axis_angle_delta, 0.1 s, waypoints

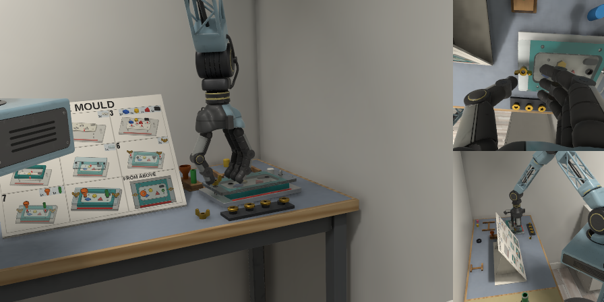R 727 -104 871, 0 -1 -100, 76 -65 0, 43, tips 0 -34 176, 30 31 178, 0 33 178, -30 32 178. Camera -428 -617 1198, 90 39 -21, 39 -92 -5

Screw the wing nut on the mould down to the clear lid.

position: 0.6 -0.4 0.1; rotation: 0.00 0.63 0.77 0.5; gripper: 4.4; thumb: 0.0 0.0 0.0; index: 0.0 0.0 0.0; middle: 0.0 0.0 0.0; ring: 0.0 0.0 0.0
